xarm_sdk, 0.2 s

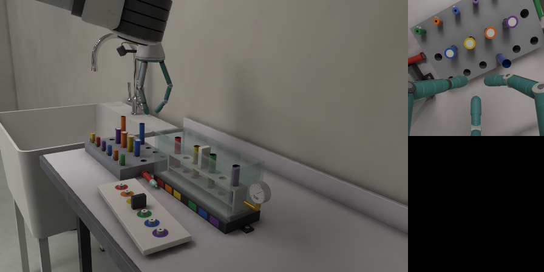R 610 -165 165, 0 0 -100, 95 32 0, 27, tips 0 -20 200, 17 10 199, -17 10 199. Base. Camera -109 -895 411, 77 56 -30, 60 -80 5
arm.set_servo_cartesian([609.8, -165.0, 165.5, 179.8, 0.1, 108.8])
arm.set_gripper_position(131)
arm.move_thumb(0.0, -20.2, 199.6)
arm.move_index(17.3, 10.0, 199.3)
arm.move_middle(-16.9, 9.7, 199.1)
base.move(0.0, 0.0, 0.0)

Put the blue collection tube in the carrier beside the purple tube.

arm.set_servo_cartesian([627.1, -115.8, 140.1, 179.7, 0.1, 109.5])
arm.move_index(16.8, 10.4, 199.2)
arm.move_middle(-16.9, 9.8, 199.1)
base.move(0.0, 0.1, 0.0)
